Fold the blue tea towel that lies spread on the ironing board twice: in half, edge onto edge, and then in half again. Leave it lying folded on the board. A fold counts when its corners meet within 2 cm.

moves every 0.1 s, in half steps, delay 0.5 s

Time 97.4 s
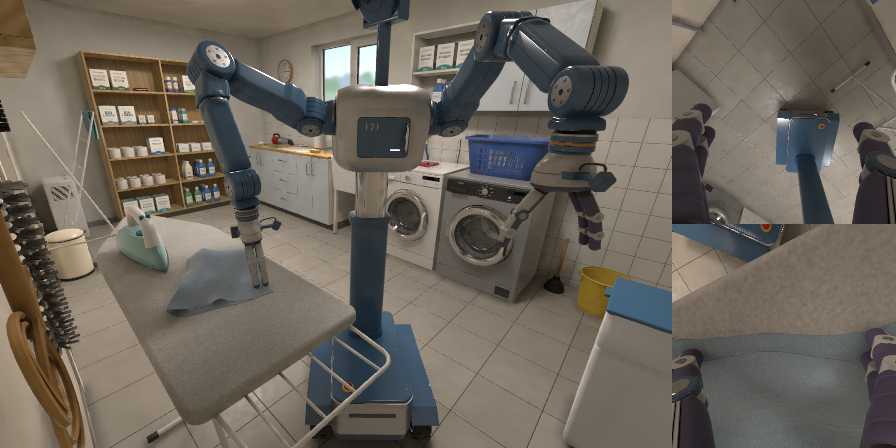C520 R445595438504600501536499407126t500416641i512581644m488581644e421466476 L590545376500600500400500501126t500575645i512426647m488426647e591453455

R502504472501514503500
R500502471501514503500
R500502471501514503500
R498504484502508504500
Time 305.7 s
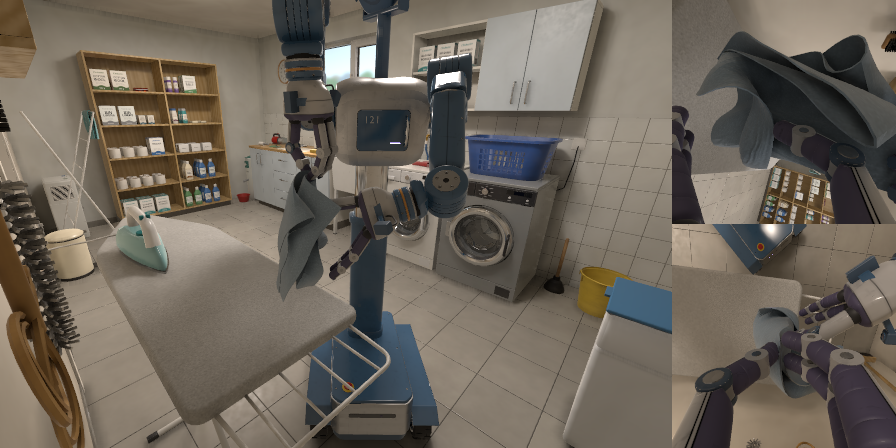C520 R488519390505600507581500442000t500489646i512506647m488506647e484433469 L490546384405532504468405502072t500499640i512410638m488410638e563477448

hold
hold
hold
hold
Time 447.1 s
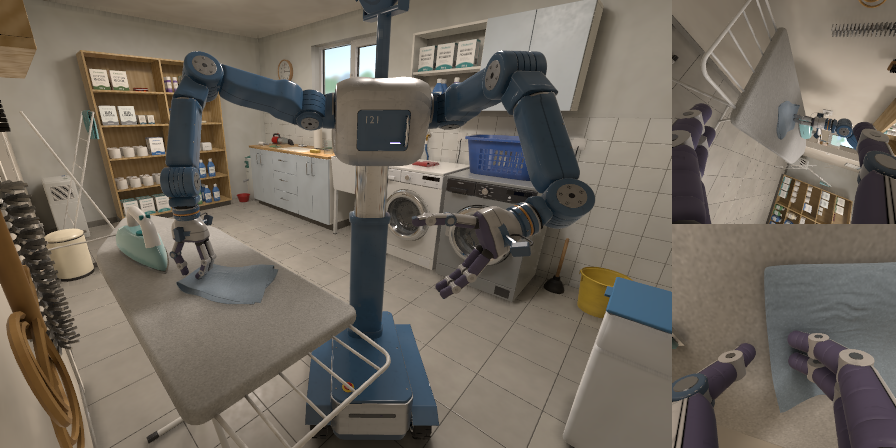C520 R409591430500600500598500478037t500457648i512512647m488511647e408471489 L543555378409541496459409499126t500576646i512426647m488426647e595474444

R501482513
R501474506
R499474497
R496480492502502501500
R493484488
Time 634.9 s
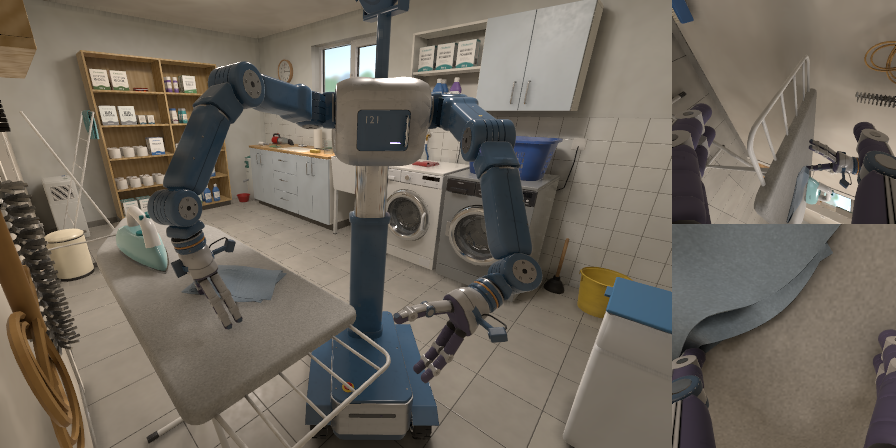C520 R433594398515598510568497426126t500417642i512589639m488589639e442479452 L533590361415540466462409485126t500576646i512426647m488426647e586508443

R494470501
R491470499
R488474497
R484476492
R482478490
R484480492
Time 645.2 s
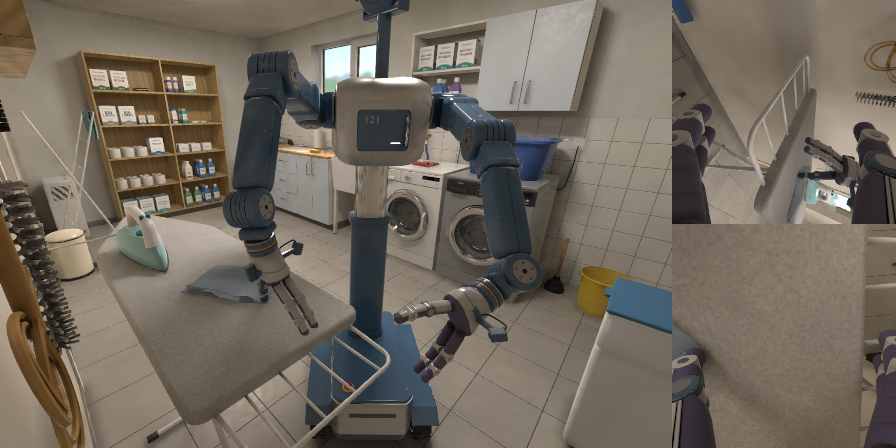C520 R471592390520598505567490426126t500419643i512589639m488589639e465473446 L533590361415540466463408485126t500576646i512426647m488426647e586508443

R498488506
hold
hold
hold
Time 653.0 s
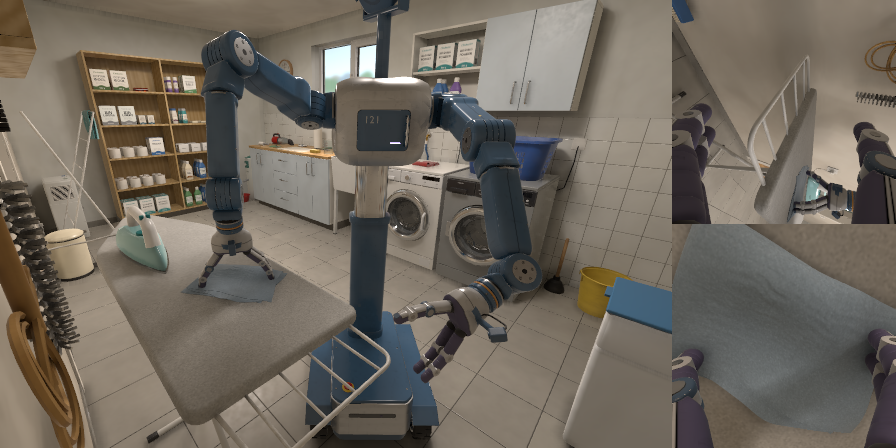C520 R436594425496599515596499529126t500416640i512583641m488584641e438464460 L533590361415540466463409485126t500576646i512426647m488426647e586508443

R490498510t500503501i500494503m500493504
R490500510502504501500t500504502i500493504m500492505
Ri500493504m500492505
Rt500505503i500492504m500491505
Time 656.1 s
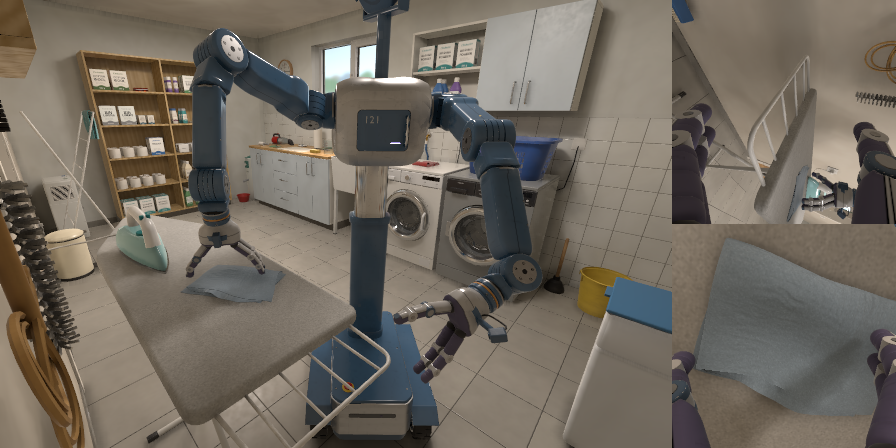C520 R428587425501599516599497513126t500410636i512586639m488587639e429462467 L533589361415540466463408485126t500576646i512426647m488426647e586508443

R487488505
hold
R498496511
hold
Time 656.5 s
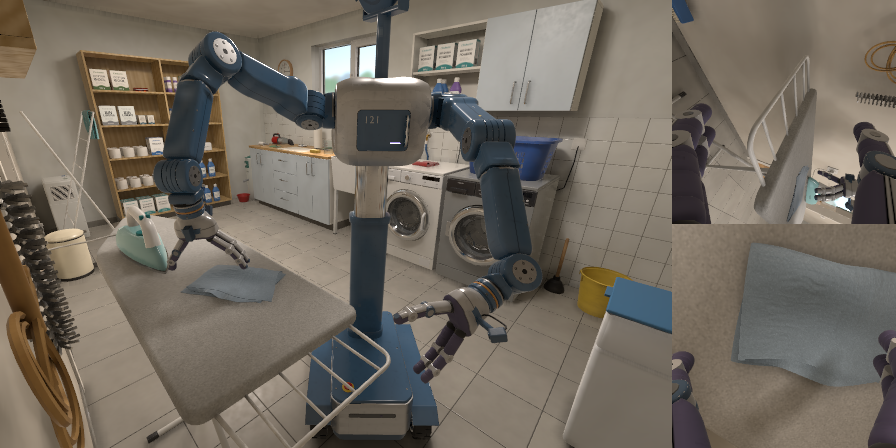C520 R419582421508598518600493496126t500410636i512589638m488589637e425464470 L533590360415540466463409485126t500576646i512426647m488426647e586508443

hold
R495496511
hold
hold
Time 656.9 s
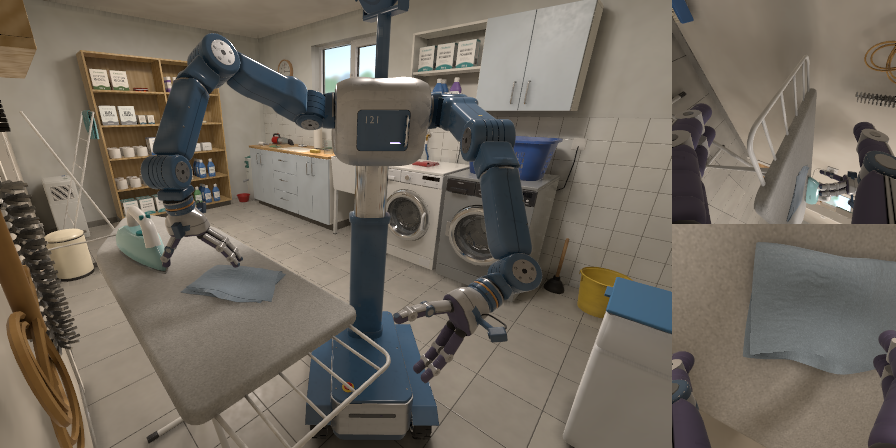C520 R418581420508598518600493494126t500410636i512589637m488589637e424464470 L533590361415540466463409485126t500576646i512426647m488426647e586508443

hold
R515502520501488503500t500504502i500497501m500499500
R533508530499476504500t500509505i500493504m500495503
R541512535498468506500t500504502i500498501m500498501
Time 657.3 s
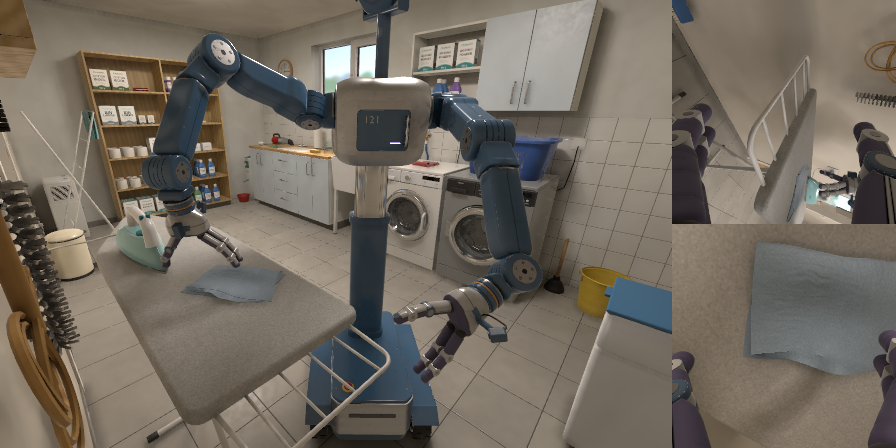C520 R418581420508598518600493494126t500410636i512589637m488589637e424464470 L533590361415540466462409485126t500576646i512426647m488426647e586508443

R541512535498468506500t500509504i500494503m500494503
R543512536498468506500t500499500i500500501m500498502
R541512533498470506500t500502501i500498501m500498501
R538516533498472503500t500507504i500494503m500494503
R533520530498474503500t500497499i500501500m500501500
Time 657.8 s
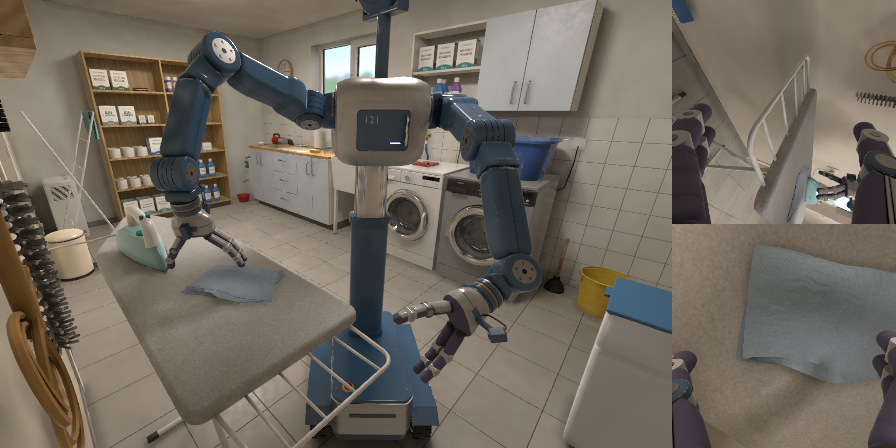C520 R422582422505598518600494505126t500415639i512585639m488586638e426462470 L533590361415540466462409485126t500576646i512426647m488426647e586508443

R517524521499484502500m500502500
R504526515m500503499
R495520511
R495514511
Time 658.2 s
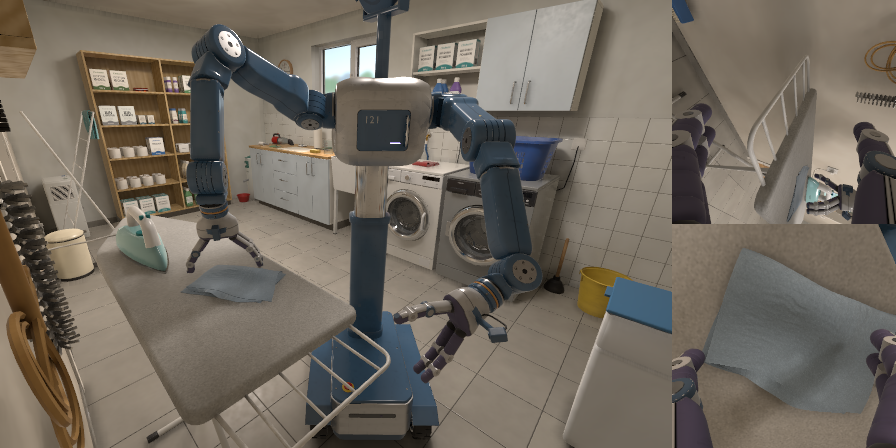C520 R432586427497599516596499528126t500418641i512583641m488583640e431459467 L533590361415540466462409485126t500576646i512426647m488426647e586508443

R496512509
R496510509
hold
hold
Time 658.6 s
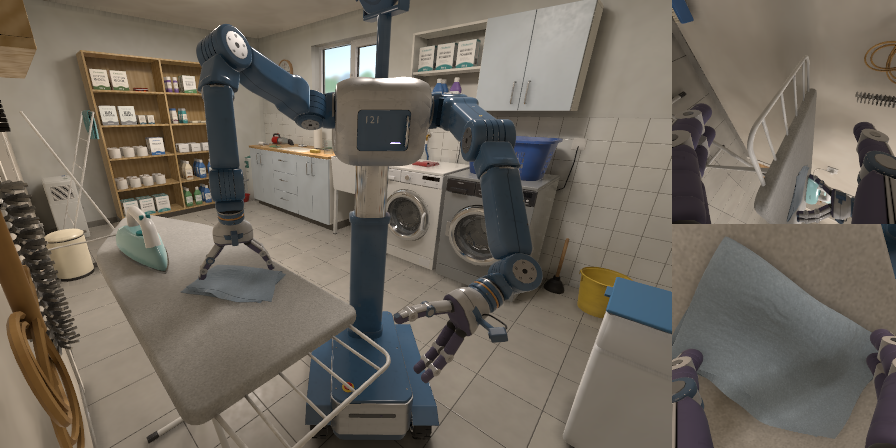C520 R436592430495599515593499537126t500415640i512584641m488584640e433462464 L533590361415540466463408485126t500576646i512426647m488426647e586508443

Rt500501500
Rm500499501
hold
hold
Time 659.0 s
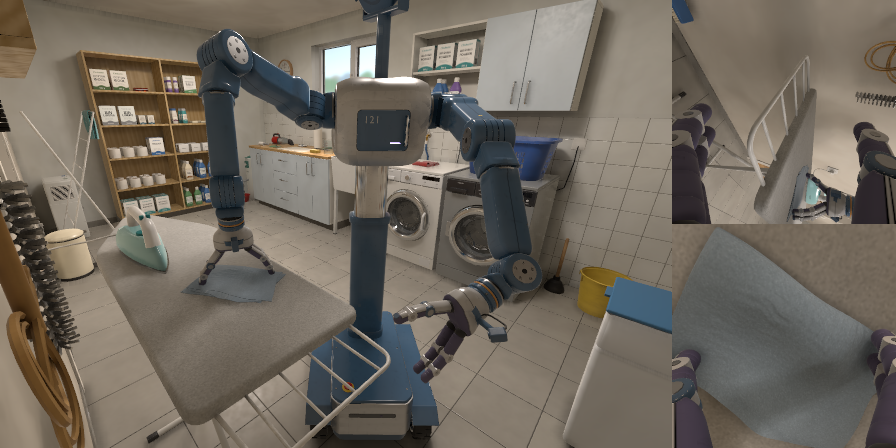C520 R435594430495599515593499537126t500414639i512584641m488585640e434463462 L533589361415540466463409485126t500576646i512426647m488426647e586508443

R495500511t500497497i500504497m500503498
R493500510502502501500t500496497
R492500512t500496497
R492500512501502503500t500497498m500502499
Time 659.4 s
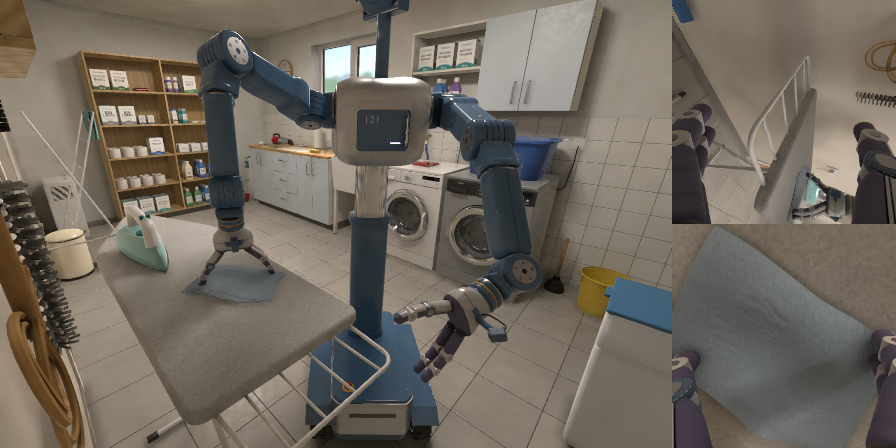C520 R435594430495599515593499537126t500414639i512584641m488585640e434463463 L533590361415540466463409485126t500576646i512426647m488426647e586508443

R492500512501502503500m500501499
R492498512501504503500t500498499
R492498512t500499500
R492498512i500497502m500496502
R492498512500502500500t500504503i500494503m500493504
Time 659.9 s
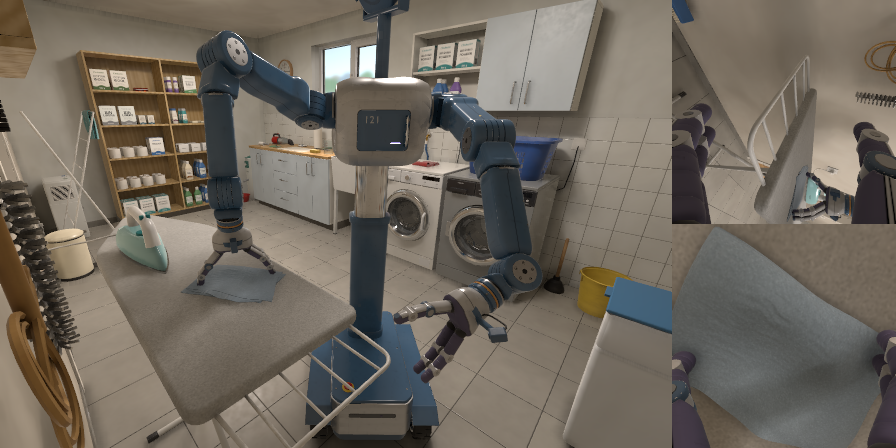C520 R435595430496599515593498537126t500411636i512588638m488589638e433464463 L533590361415540466463409485126t500576646i512426647m488426647e586508443

R492498512t500506503i500494503m500492505
R493498510501502503500t500505502
Rt500503502i500499501m500495504
Rt500501501i500501500m500495503
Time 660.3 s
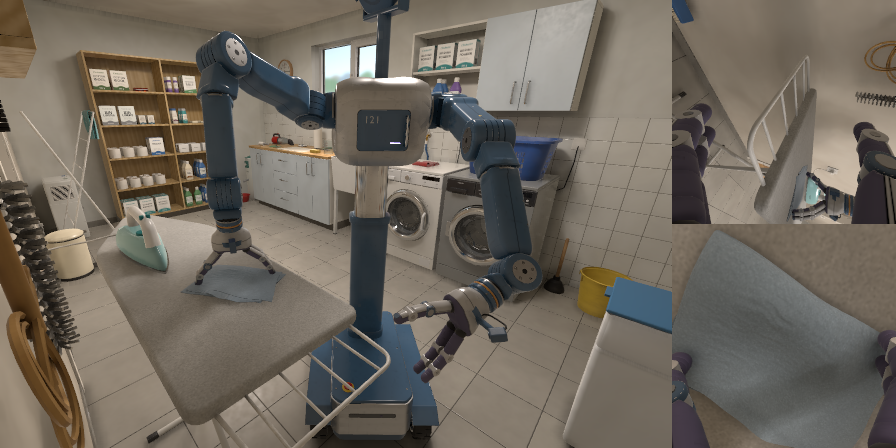C520 R434595430496599516594499535126t500409635i512588638m488590636e433464463 L533590361415540466463409485126t500576646i512426647m488426647e586508443

R493500510i500501500
hold
R492490509
R487468508502504501500
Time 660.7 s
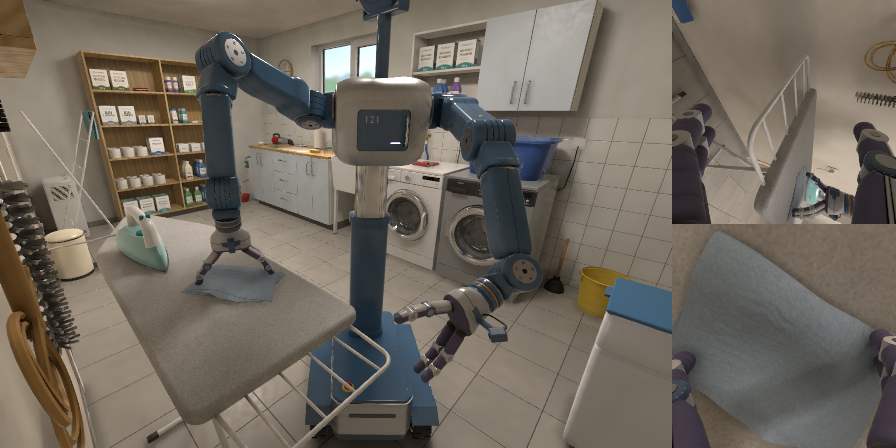C520 R434595430496599515594499535126t500412637i512582641m488589637e433464463 L533589361415540466463408485126t500576646i512426647m488426647e586508443

R474456502500510500500
R458460493501520498500t500499499i500504497m500502498
R445470489504526498500
R440476486504528498500i500504497
R439478483504528498500m500502499
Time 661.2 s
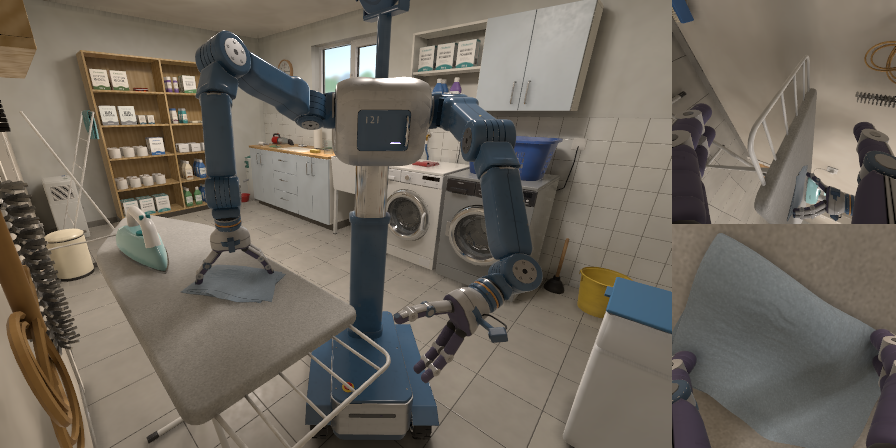C520 R433593430496599516594498534126t500412637i512583641m488586639e432463465 L533590361415540466463409485126t500576646i512426647m488426647e586508443

R442480482503528499500
R444478483501528498500
R441478487502528497500
R449480489504522498500
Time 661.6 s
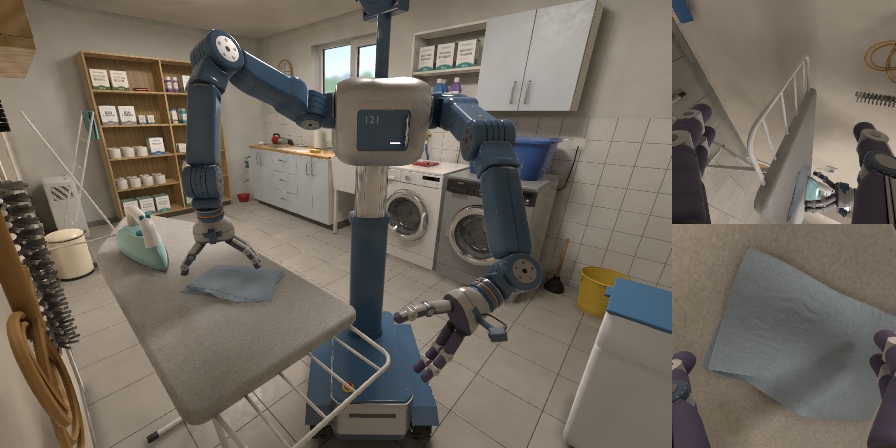C520 R424587426501599517598496518126t500411636i512587638m488587638e426463470 L533589361415540466463408485126t500576646i512426647m488426647e586508443

R471486497502512501500
hold
hold
hold
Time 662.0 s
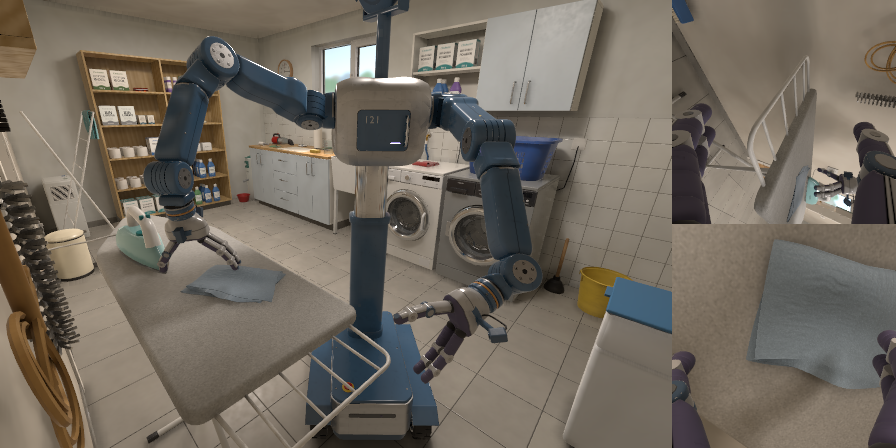C520 R413583420507598518600493499126t500411636i512588638m488588638e423467470 L533590361415540466463408485126t500576646i512426647m488426647e586508443

hold
hold
Rt500501502i500498502m500498502
Rt500506504i500494504m500494504
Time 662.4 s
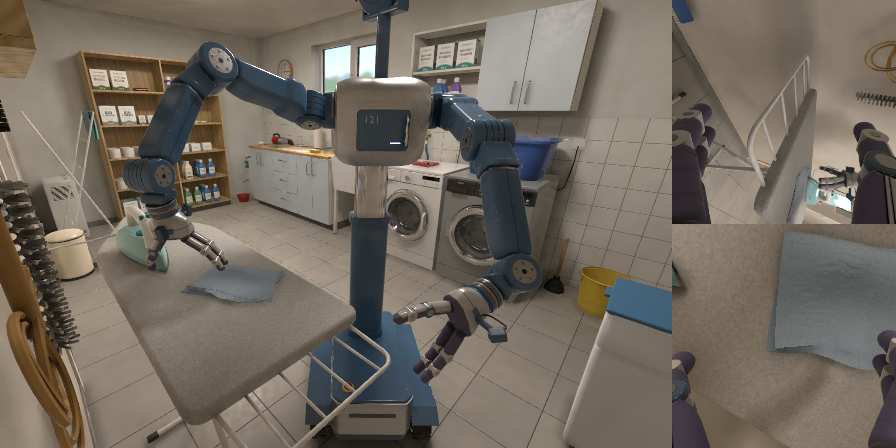C520 R410582419508598518600493494126t500411636i512588638m488588638e423468470 L533590360415540466462409485126t500576646i512426647m488426647e586508443

Rt500511507i500489507m500489507
Rt500512507i500488507m500488507
Rt500509506i500491506
Rt500505503
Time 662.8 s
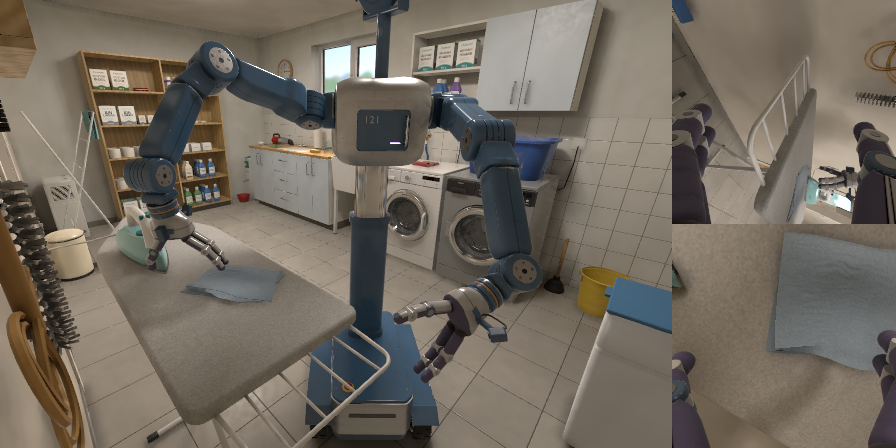C520 R409582419508598518600493494126t500411637i512588638m488588638e423468470 L533590361415540466462409485126t500576646i512426647m488426647e586508443

Rm500497502
hold
Rt500495497i500499499m500496500
Rt500497497i500497500m500495501
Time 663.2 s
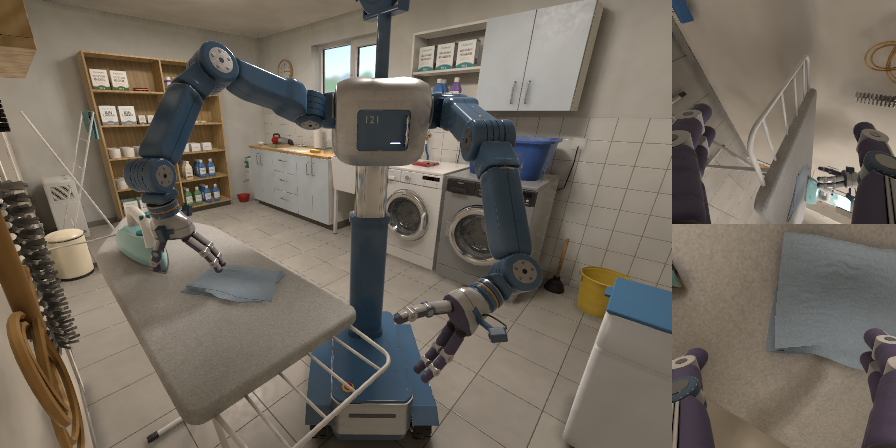C520 R410582419508598518600493494126t500423644i512577645m488577645e423468470 L533590361415540466463409485126t500576646i512426647m488426647e586508443

Rt500503501i500488504m500487504
Rt500517506i500485504m500485504
Rt500519507i500486503m500486503
hold
Rt500509502i500493500m500493500
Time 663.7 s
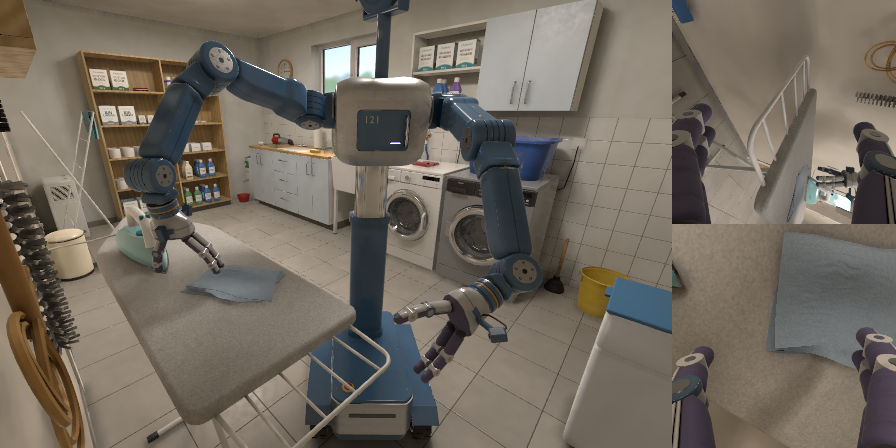C520 R410582419508598518600493494126t500422644i512573647m488571647e423468470 L533590361415540466463409485126t500576646i512426647m488426647e586508443

Rt500506501i500493500m500494500
Rt500505500i500493500m500494499
Rt500505500i500493499m500494499
Rt500505499i500494499m500495499
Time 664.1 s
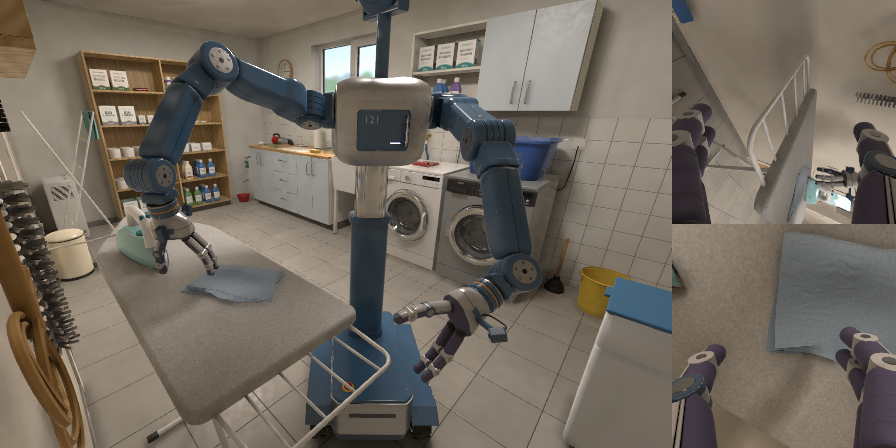C520 R410582419508598518600493494101t500439650i512558650m488556650e423468470 L533590361415540466462409485126t500576646i512426647m488426647e586508443

Rt500506499i500494499m500494499
Rt500507499i500494499m500494499
R498496511t500509499i500494499m500494499
R498508511t500510498i500495498m500495498
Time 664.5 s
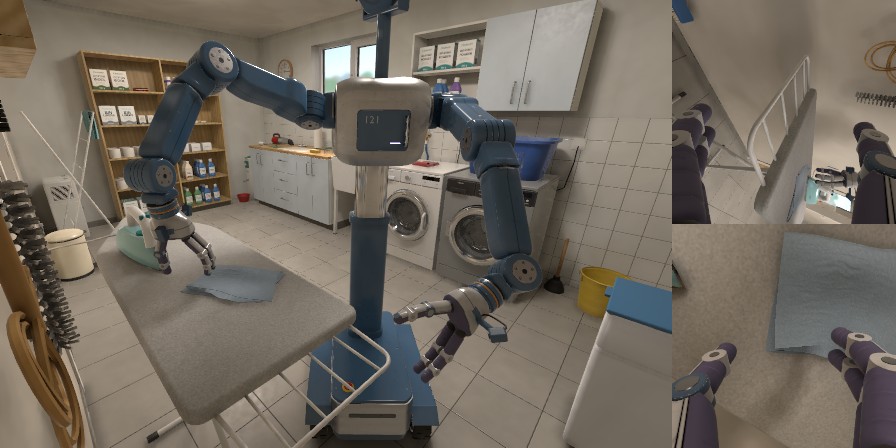C520 R410582419508598518600493494087t500446651i512550650m488549650e423468470 L533590361415540466462409485126t500576646i512426647m488426647e586508443

R498520511t500510498i500495498m500495498
R496526509t500509497
R496524509t500507497m500499499
R496518509
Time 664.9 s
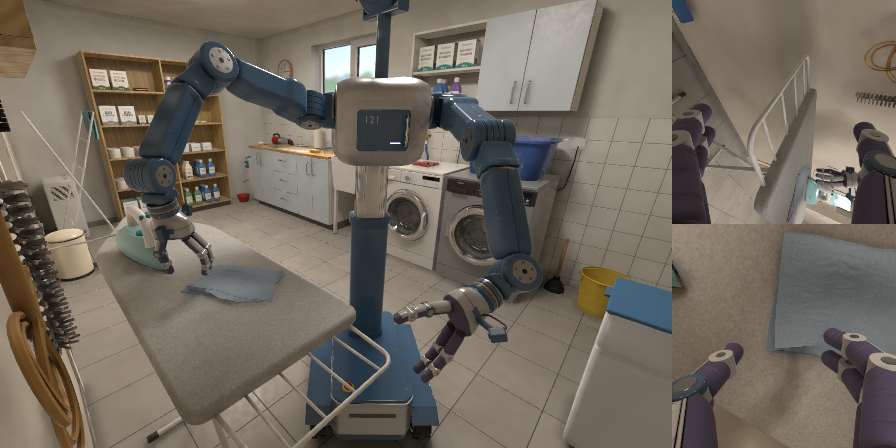C520 R410582419508598518600493494072t500454649i512543649m488542649e423468470 L533590361415540466462409485126t500576646i512426647m488426647e586508443

R498514511
R498512511t500501500
R496510509
R496504509
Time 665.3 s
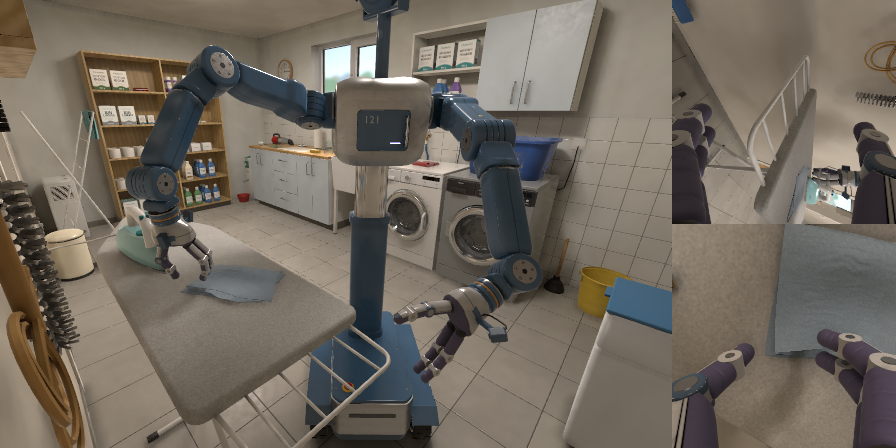C520 R409588419508598518600493494055t500465646i512538647m488537647e424472467 L533590361415540466462409485126t500576646i512426647m488426647e586508443

hold
hold
hold
hold
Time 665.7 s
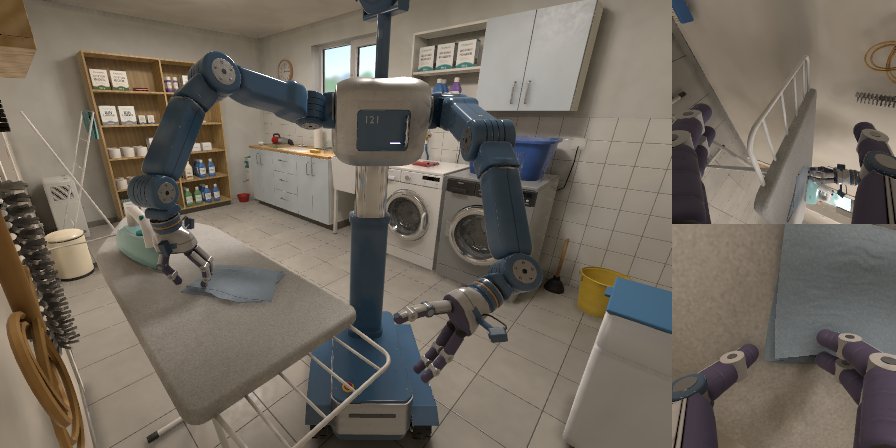C520 R409591419508598518600493494053t500468645i512538647m488538646e425474465 L533589361415540466462409485126t500576646i512426647m488426647e586508443

hold
R498494511
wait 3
Rt500514500i500488500m500488500
Ri500489501m500489501
Rt500514500i500489501m500489501
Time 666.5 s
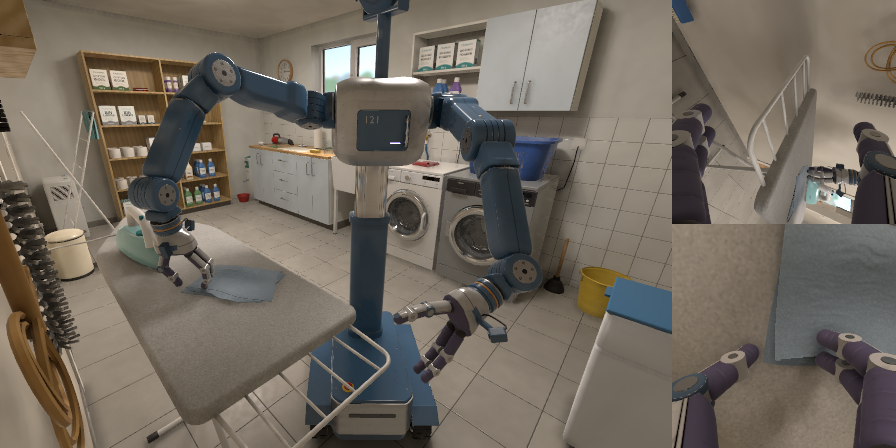C520 R410592419508598518600493494053t500468646i512538647m488538646e425474465 L533590361415540466462409485126t500576646i512426647m488426647e586508443

Ri500489500m500489500
Ri500490499m500490499
Ri500492499
hold
Rm500498500
hold
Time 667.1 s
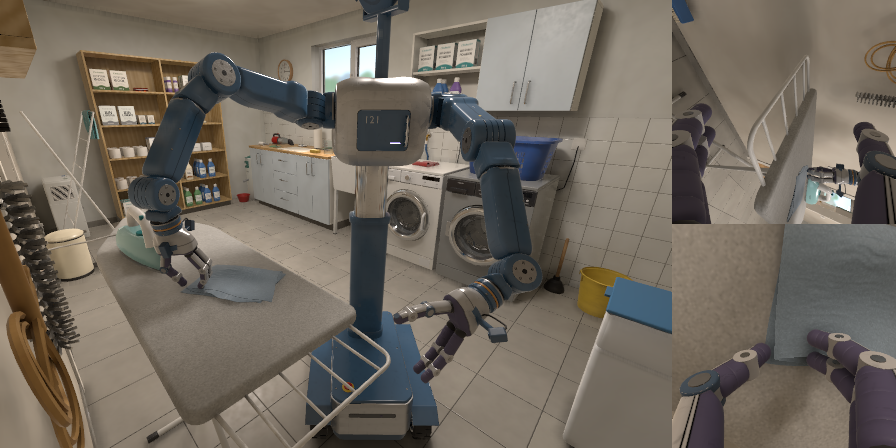C520 R410592419508598518600493494028t500482646i512527648m488527647e425474465 L533590361415540466462409485126t500576646i512426647m488426647e586508443

hold
Rt500492500i500505500m500505500
Rm500505500
Ri500504500
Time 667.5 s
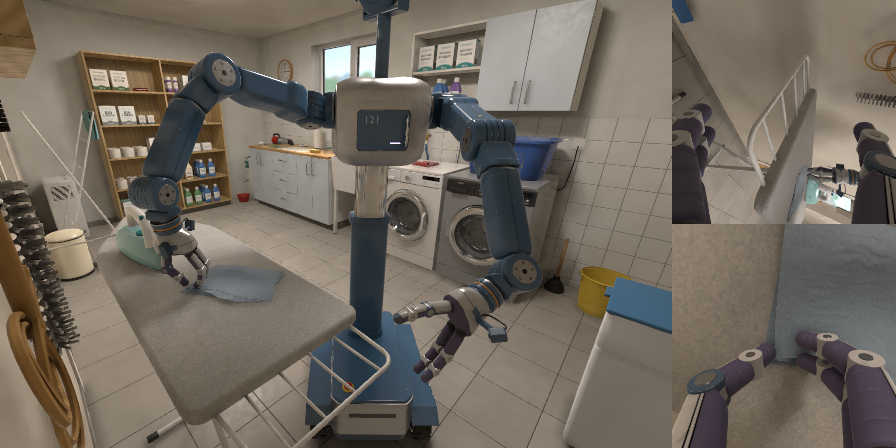C520 R410592419508598518600493494017t500484646i512518647m488518647e425474465 L533590361415540466462409485126t500576646i512426647m488426647e586508443

hold
hold
hold
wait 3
R496498509
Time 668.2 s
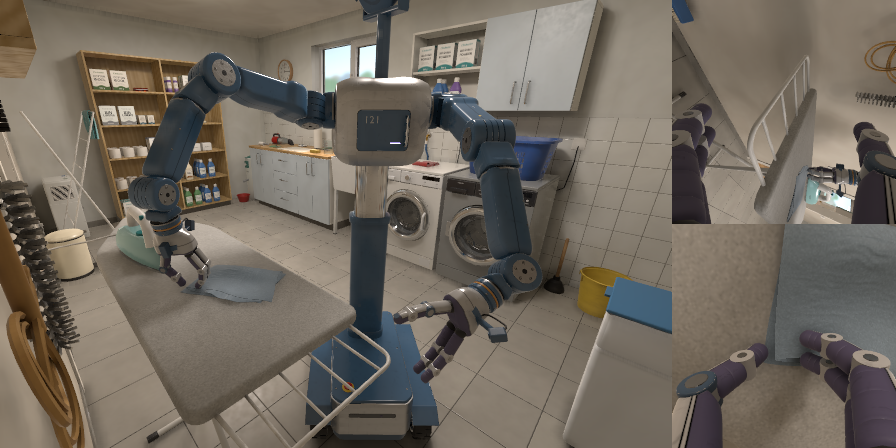C520 R410592419508598518600493494030t500476646i512523647m488523647e425474465 L533590361415540466462409485126t500576646i512426647m488426647e586508443

R496500509
R497500508
hold
R498496511
hold
R498494511500502500500
R496494509502502494500
R492492509501500488500
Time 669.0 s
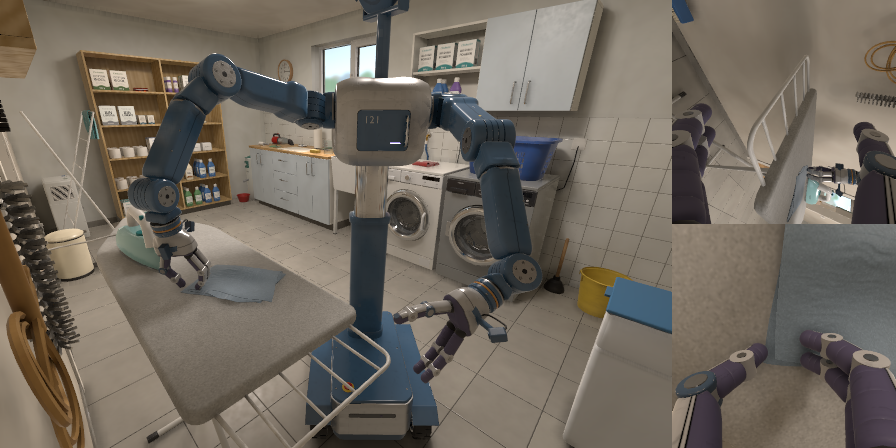C520 R409592418508598518600493494030t500476646i512523647m488523647e426475465 L533590361415540466462409485126t500576646i512426647m488426647e586508443

R492492509498500484500
R493492507498502484500
R493492507498502484500
R493492507500500486500
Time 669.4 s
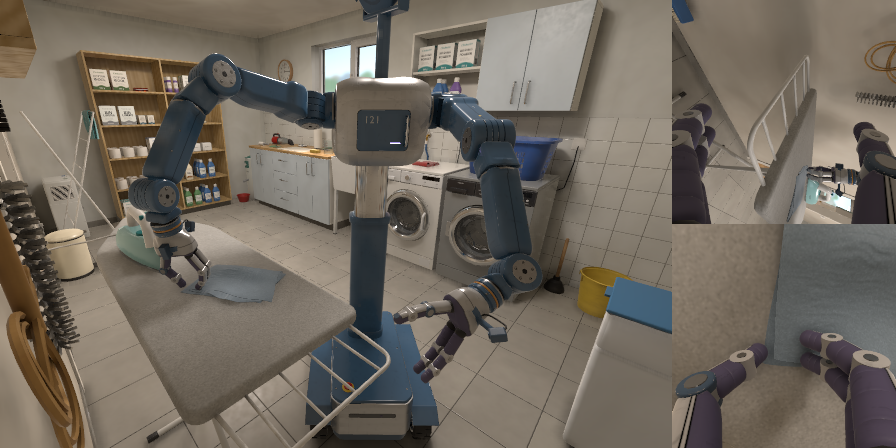C520 R410592419510598518599491494030t500476646i512523647m488523646e425475465 L533590361415540466463409485126t500576646i512426647m488426647e586508443

R494492508500500490500
hold
hold
R503494509
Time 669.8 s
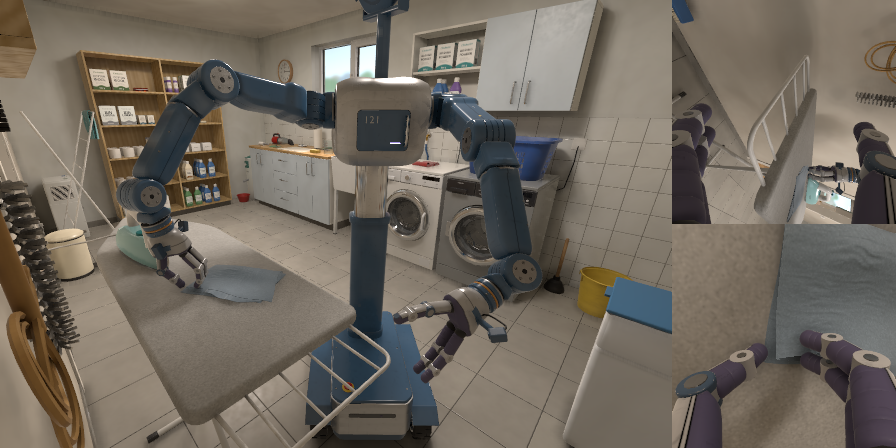C520 R409592418521596517598479494030t500476646i512523647m488523646e424479465 L533590361415540466462409485126t500576646i512426647m488426647e586508443

R506494509
R509494508
R509496508
R510496510
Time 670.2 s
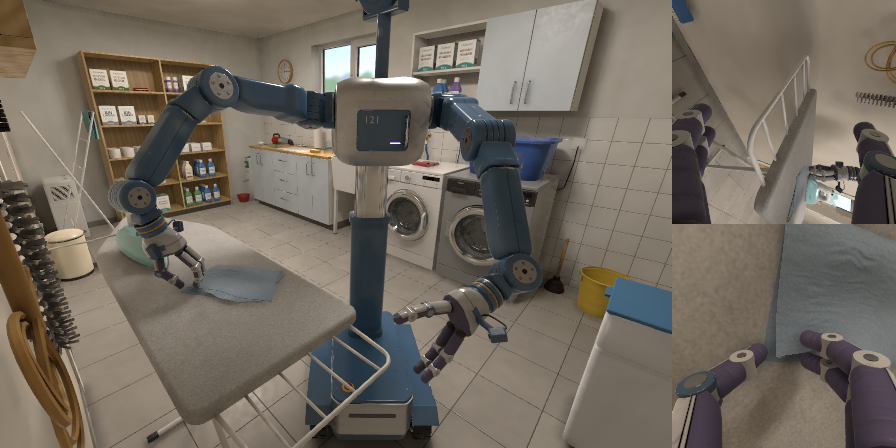C520 R408591418526595517597474494030t500476646i512523647m488523646e423481465 L533590361415540466462409485126t500576646i512426647m488426647e586508443

R509496508
hold
R500494510
hold
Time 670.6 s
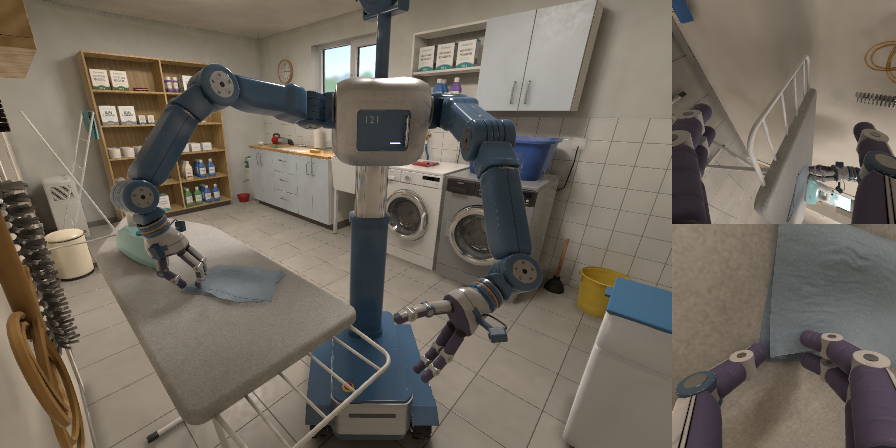C520 R410591418526595517597475494030t500476646i512523647m488523646e424480465 L533590361415540466462409485126t500576646i512426647m488426647e586508443

hold
Rt500503500i500491500m500492500
Ri500491501m500492501
Rt500503500i500491501m500491501
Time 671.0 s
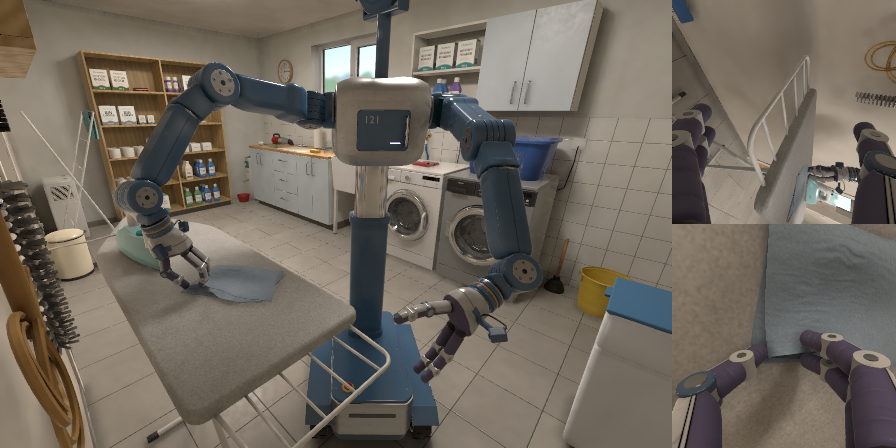C520 R412591418526595517597475494030t500476646i512523647m488523646e424479465 L533590361415540466462409485126t500576646i512426647m488426647e586508443

Ri500492500m500491500
hold
hold
hold
hold
